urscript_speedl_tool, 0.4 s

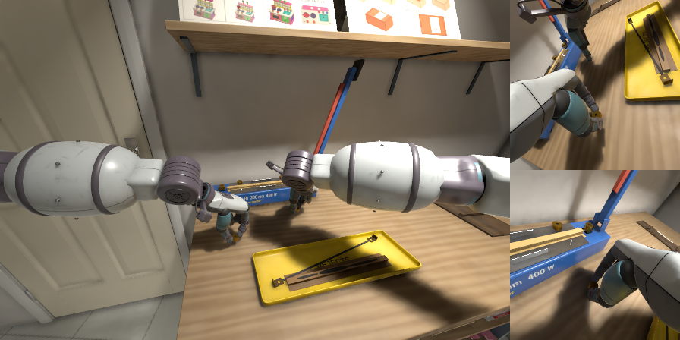R 161 411 522, -12 98 13, 74 0 67, 6, tips 21 39 153, 24 76 155, 9 55 79. L -63 406 383, -1 100 -1, -74 -2 -67, 5, tips 22 -41 153, 24 -76 155, 9 -55 79. Base. Head 14 26. Camera 445, 0 44 90, 100 0 0

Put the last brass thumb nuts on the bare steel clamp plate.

speedl(in_tool([0.033, 0.006, -0.093, -0.07, -0.01, 0.28]), a=5) # right
rq_move(255) # right
set_thumb([0.000, 0.000, 0.000]) # right
set_index([0.000, 0.000, 0.000]) # right
set_middle([0.000, 0.000, 0.000]) # right
speedl(in_tool([-0.052, -0.051, -0.140, 0.04, 0.01, 0.28]), a=5) # left
rq_move(255) # left
set_thumb([0.000, 0.000, 0.000]) # left
set_index([0.000, 0.000, 0.000]) # left
set_middle([0.000, 0.000, 0.000]) # left
set_base([0.000, 0.000, 0.000])
set_head([0.00, 0.00])
